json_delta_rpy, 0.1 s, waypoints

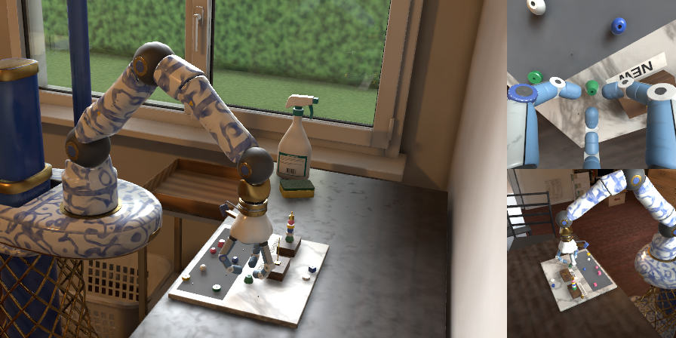R 558 -139 36, 0 0 -100, 84 54 0, 30, tips 0 -23 133, 20 11 133, -20 12 133. Base. Camera 912 -1183 731, -30 88 -38, 94 35 6

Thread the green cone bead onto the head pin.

{"arm": {"position": {"x": 0.3, "y": 0.5, "z": -1.6}, "rotation": {"roll": -0.1, "pitch": -0.1, "yaw": -0.4}, "thumb": {"thumb_x": 0.0, "thumb_y": 0.1, "thumb_z": 0.0}, "index": {"index_x": -0.2, "index_y": 0.4, "index_z": -0.6}, "middle": {"middle_x": -0.6, "middle_y": 0.0, "middle_z": -0.9}}, "base": {"forward": 0.9, "left": 0.0, "turn_left": 0.0}}
